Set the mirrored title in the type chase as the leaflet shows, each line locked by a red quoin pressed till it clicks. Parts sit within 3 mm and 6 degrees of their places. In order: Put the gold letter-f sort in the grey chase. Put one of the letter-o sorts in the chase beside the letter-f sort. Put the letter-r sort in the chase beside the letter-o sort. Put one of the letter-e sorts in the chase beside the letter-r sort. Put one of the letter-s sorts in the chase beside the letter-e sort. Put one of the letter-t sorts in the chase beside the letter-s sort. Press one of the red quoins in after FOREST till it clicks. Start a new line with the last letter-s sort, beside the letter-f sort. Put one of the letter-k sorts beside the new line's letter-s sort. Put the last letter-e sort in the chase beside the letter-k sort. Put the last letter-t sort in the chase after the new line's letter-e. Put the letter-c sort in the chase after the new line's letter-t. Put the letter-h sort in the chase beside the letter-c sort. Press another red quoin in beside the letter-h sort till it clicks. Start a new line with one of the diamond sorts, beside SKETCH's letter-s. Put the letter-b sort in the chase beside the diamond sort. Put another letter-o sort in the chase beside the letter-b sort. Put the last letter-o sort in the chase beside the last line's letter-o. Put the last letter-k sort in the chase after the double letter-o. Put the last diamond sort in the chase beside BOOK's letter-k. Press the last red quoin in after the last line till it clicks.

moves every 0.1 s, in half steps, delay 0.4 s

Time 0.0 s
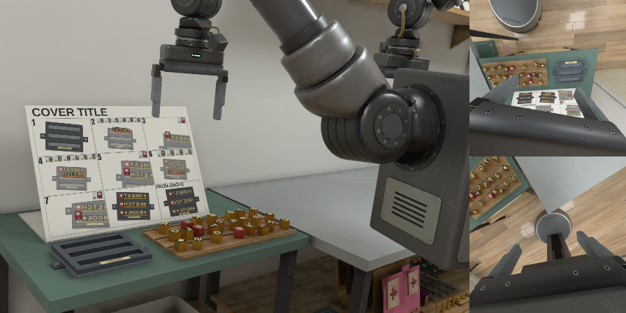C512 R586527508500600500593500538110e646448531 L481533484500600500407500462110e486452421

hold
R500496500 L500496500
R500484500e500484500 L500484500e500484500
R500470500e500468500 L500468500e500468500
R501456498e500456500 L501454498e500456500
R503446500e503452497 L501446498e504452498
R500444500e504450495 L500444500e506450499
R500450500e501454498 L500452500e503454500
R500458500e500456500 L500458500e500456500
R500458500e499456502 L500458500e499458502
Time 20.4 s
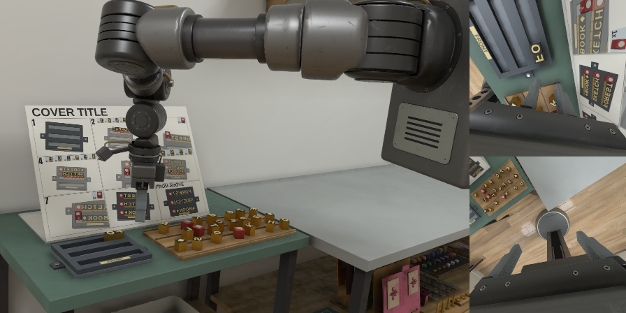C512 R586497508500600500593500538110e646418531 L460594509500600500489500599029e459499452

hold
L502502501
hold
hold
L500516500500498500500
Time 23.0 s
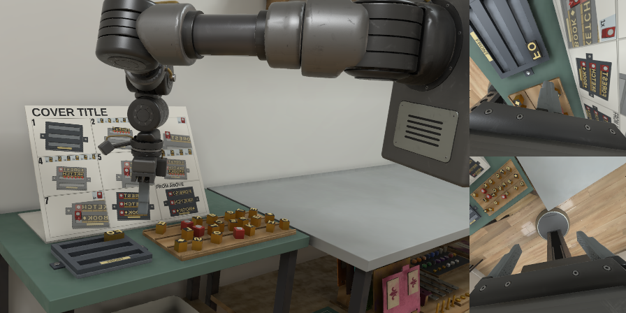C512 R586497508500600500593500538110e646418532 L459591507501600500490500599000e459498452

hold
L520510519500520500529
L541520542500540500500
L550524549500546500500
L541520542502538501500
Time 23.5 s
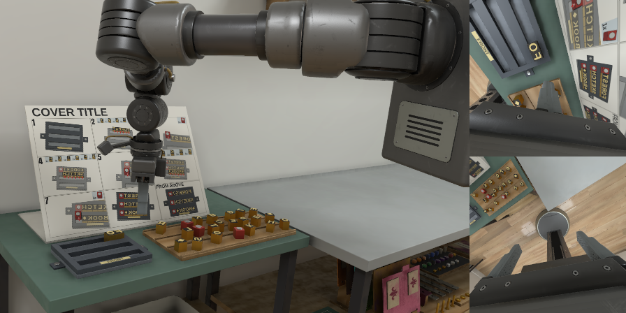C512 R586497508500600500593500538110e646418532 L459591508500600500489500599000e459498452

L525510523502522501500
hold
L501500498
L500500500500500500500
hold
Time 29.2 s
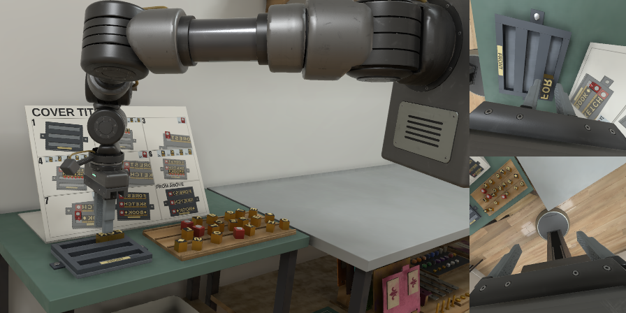C512 R586497508500600500593500538110e646418531 L443596493500600500440500580029e457501440

L597500578500582500500
L598500576500584500500e534494591
L596500575500582500500
L598498579500584500500
L598500576500582500500
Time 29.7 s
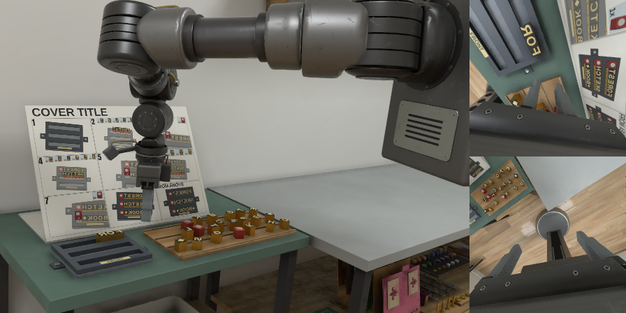C512 R586497508500600500593500538110e646418532 L464594511500600500498500600029e460500455

L597498578500582500500
L596500575500582500500
L597500578500584500500
L599500578500584500500e585488589
L593500572500578500500
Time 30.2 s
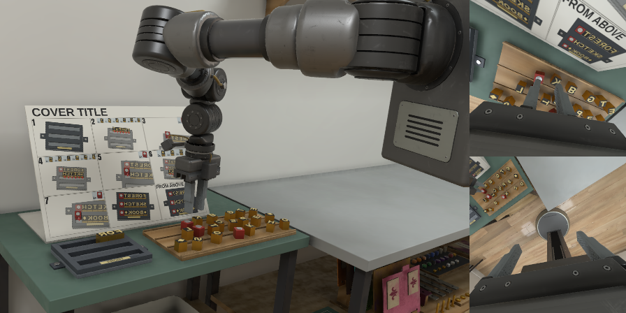C512 R586497508500600500593500538110e646418532 L488594530500600500566500576029e471499479

L583502566501570498500
L564506551501554498500
L544510534501538498500
L522510518500522500500
L508506506
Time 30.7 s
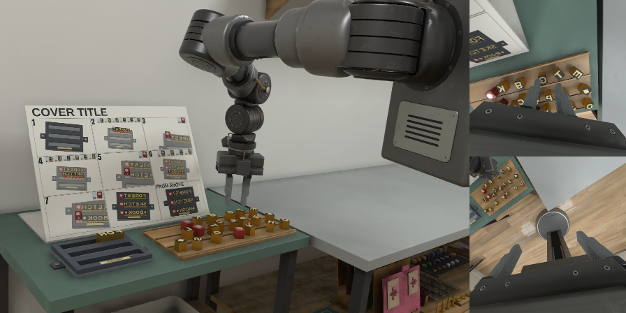C512 R586497508500600500593500538110e646418532 L512594550500600500599501514029e491497501

hold
hold
hold
L500516500
L500530500
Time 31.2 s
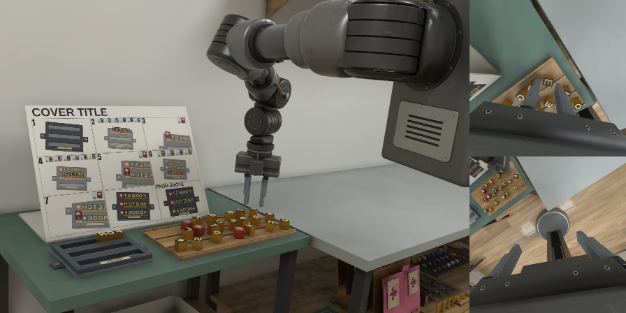C512 R586497508500600500593500538110e646418532 L522596558500600500599500483029e502498508

L500532500
L500520500500500500471
L500510500
hold
hold
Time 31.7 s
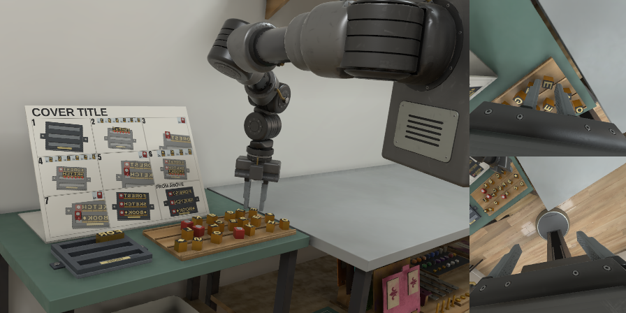C512 R586497508500600500593500538110e646418532 L522600558500600500599500483029e502500508

L500498500
L500488500
L500474500
L500462500
L498458496
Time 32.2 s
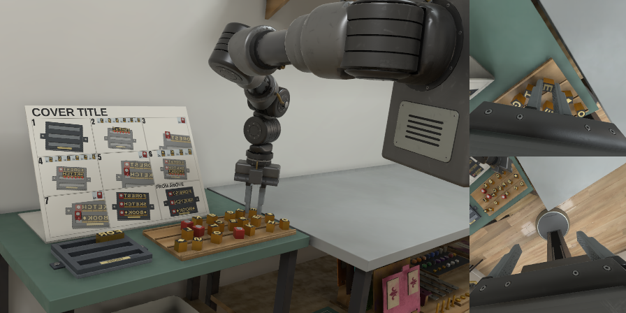C512 R586497508500600500593500538110e646418532 L522601558500600500599500483020e503502509

L486464488500504500500
L469474474500508500500
L439484452500514500500
L411490431500520500500
L399496418500522500500
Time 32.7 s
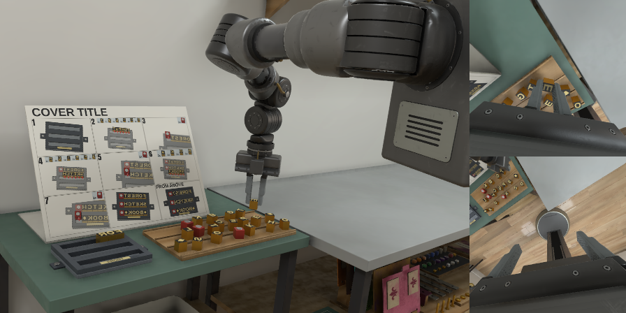C512 R586497508500600500593500538110e646418532 L522594557500600500599500483020e501497508

L399498416498524499500e416480422
L399498418498524499500e426478420
L400498420500524500500
L400498420500524500500
L399500418500524500500
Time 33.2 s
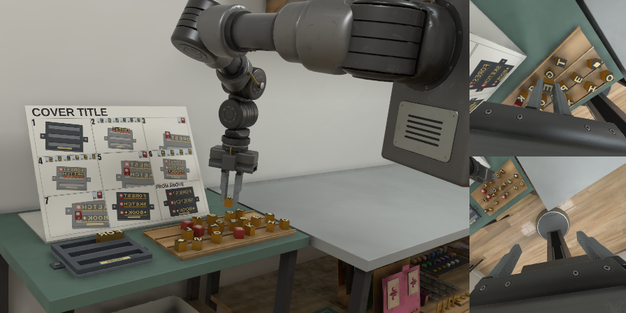C512 R586497508500600500593500538110e646418532 L504591543500600501595500469020e485492496

L399500418500524500500
L397500417499524502500e453506406
L399500418499524502500e462506411
L400500420499522502500e470502418
L399498421500524500500e471506416
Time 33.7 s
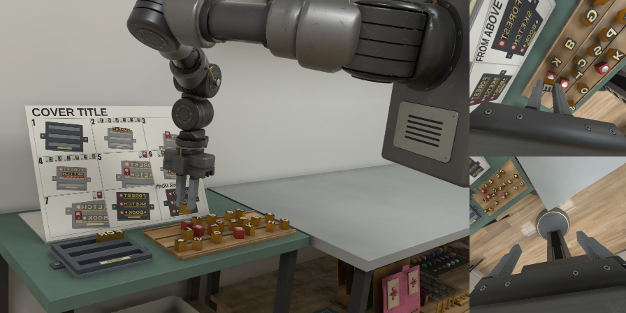C512 R586497508500600500593500538110e646418532 L478591522500600500586500449020e468488474

L400498420500524500500
L408502426500522500500
L422508438500518500500
L443514455499512502500
L465520471499508502500
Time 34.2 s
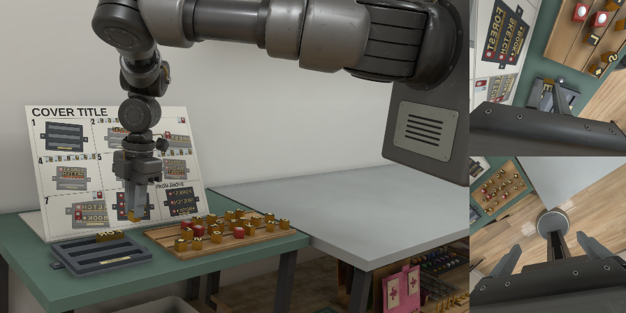C512 R586497508500600500593500538110e646418532 L453591502500600500573500432020e459489452

L486526488
L495530496
L500530500
L502524501
L503520503
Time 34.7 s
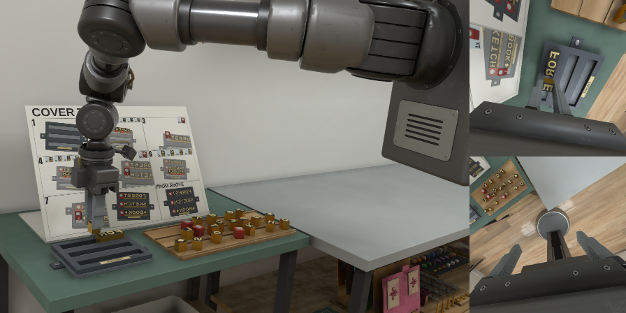C512 R586497508500600500593500538110e646418532 L438594489500600500565500424020e457491441

L506514505
hold
hold
L502502501
hold
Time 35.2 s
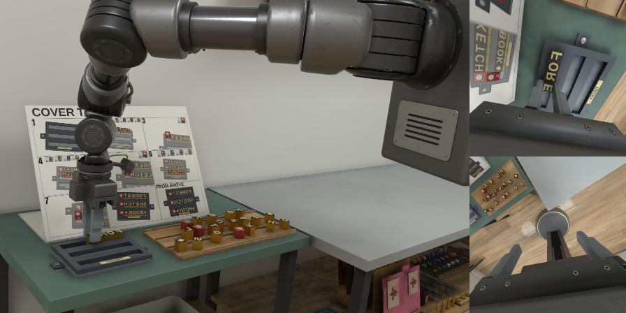C512 R586497508500600500593500538110e646418532 L437601489500600500565500424020e457495443

hold
L500502500500502500510
L500502500500502500507
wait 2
L500490500
L501470498
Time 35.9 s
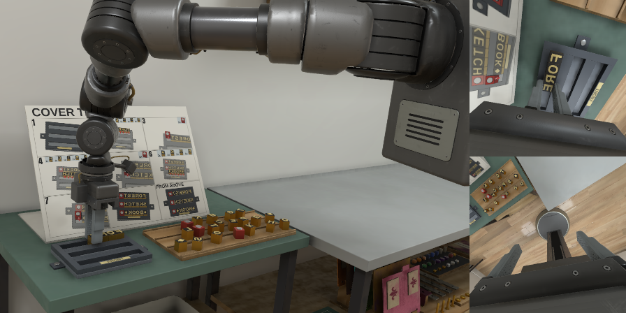C512 R586497508500600500593500538110e646418532 L438601489500600500564500423020e457495444

L510460501500496500500
L526464503500488500500
L555478509500476500500
L588486516500460500500
L611494520500452500500
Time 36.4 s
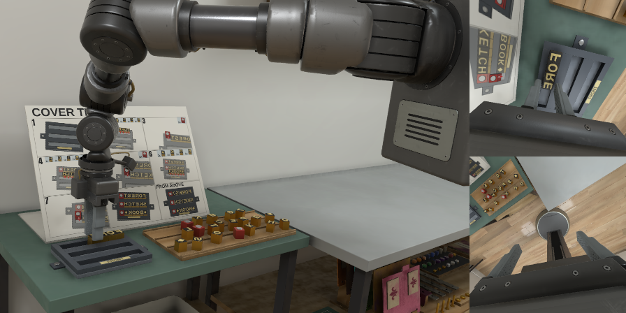C512 R586497508500600500593500538110e646418532 L438598489500600500564500423027e457494443

L621496523500448500500e503502518
L623498521501446498500e504498532
L623498521501446498500e508506543
L614500519498450499500e510508550
L602504518498454499500e514510556
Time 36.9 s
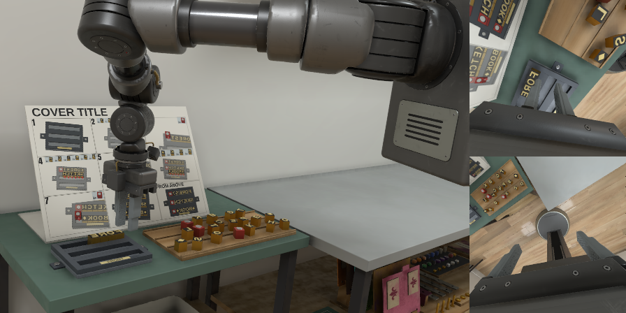C512 R586497508500600500593500538110e646418532 L457594493499600500583500445027e457492441

L582508514498464499500
L555510509501476498500
L532512506501486498500
hold
hold
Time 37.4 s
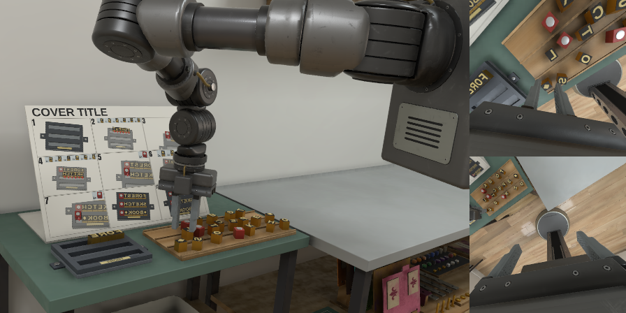C512 R586497508500600500593500538110e646419531 L483594497500600500598500481027e459494452

hold
hold
L500516500
L503530500
L501532498500498500500
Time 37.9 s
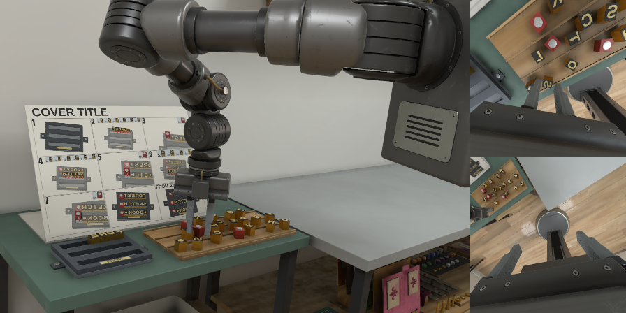C512 R586497508500600500593500538110e646418532 L491596499500600500600500493027e460496456

L500520500500498500473
L500510500
hold
hold
L500498500
L500486500
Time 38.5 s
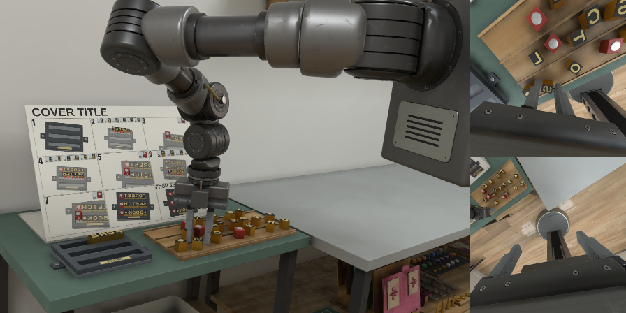C512 R586497508500600500593500538110e646418532 L491601499500600500600500494027e461499457

L500474500
L500462500
L498460499500498500500
L487464497500486500500
L474474494500468500500
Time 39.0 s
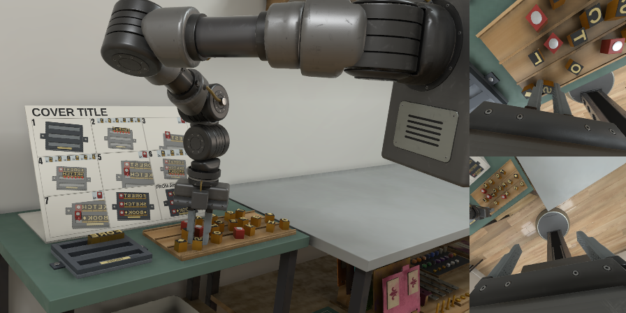C512 R586497508500600500593500538110e646418532 L491601499500600500600500494020e461499457

L448484488500438500500
L425490484500412500500e487492453
L411496478500398500500e487492450
L409498479499396502500e491496451
L410498480499396502500
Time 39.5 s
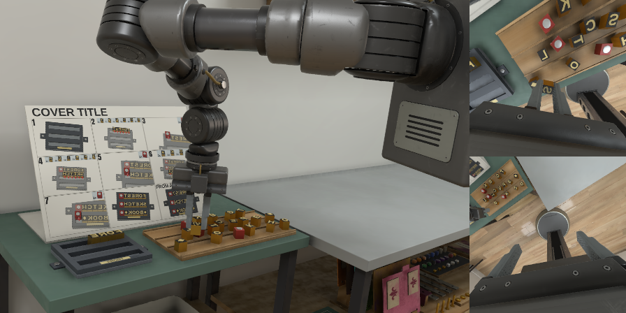C512 R586497508500600500593500538110e646418532 L488592498500600500600500504020e459494454

L410498480499394502500
L412500481500396500500
L411500478500396500500
L410498480500396503500
L413500480499396502500
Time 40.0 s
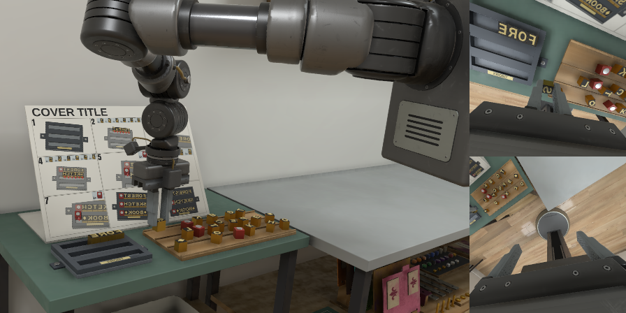C512 R586497508500600500593500538110e646418532 L468591494500600500563500577020e457493441

L420502483500406500500
L432506485500420500500e500504503
L451514487500442503500
L468520494500464503500
L487526497499482502500
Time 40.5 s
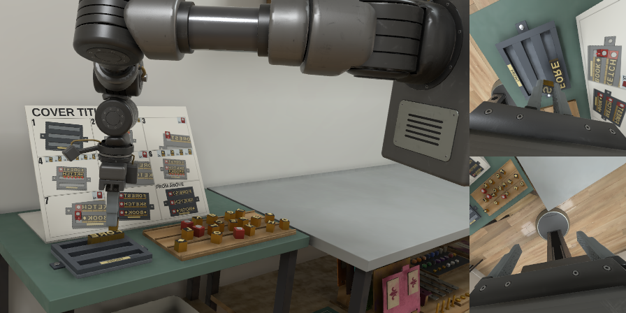C512 R586497508500600500593500538110e646418532 L445591488500600500477500597020e456495435

L497530500
L502528501
L500524500
L503518503
L507516504
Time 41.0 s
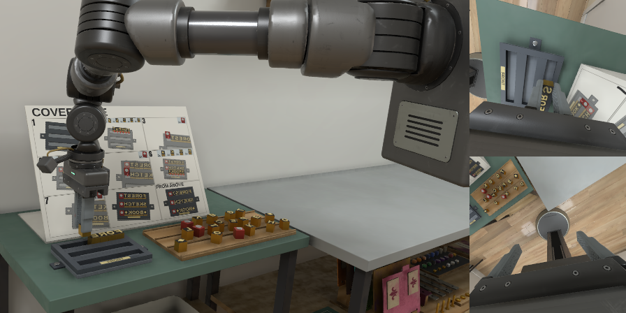C512 R586497508500600500593500538110e646418532 L434595486500600500436500577020e456498437

hold
hold
hold
L502502501501500498510
L502502501501500498509
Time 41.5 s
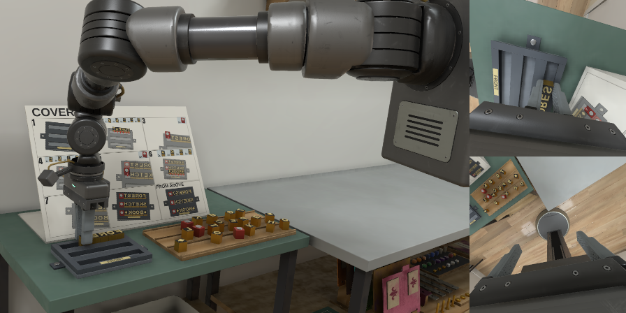C512 R586497508500600500593500538110e646418532 L434601486500600500436500577020e457501439

hold
L502500501
L500488500
L500470500
L506460505
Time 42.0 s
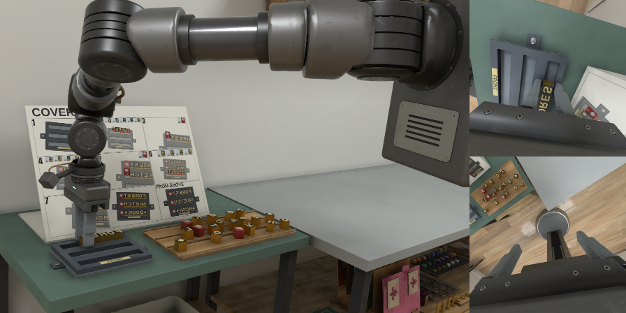C512 R586497508500600500593500538110e646418532 L434602486500600500435500576029e457501439

L520466514500496500500
L543476536500492500500
L569486558497488500500
L588492576500484500500e508498553
L597498581500482500500e512502567
